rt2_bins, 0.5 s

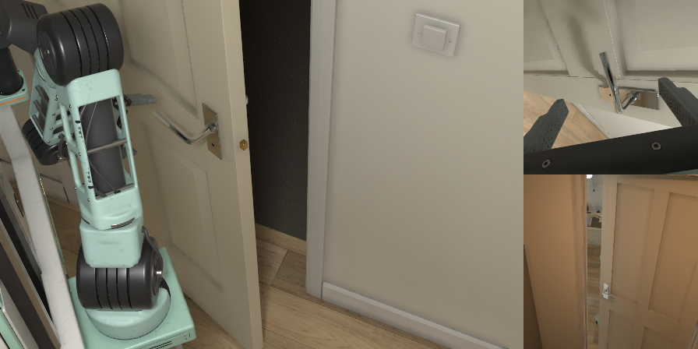R 342 243 1068, 74 34 -58, 52 24 82, 110. Camera 224 -869 2385, 18 56 -81, 93 -35 -3

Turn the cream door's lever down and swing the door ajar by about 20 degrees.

1 128 128 128 128 128 128 1
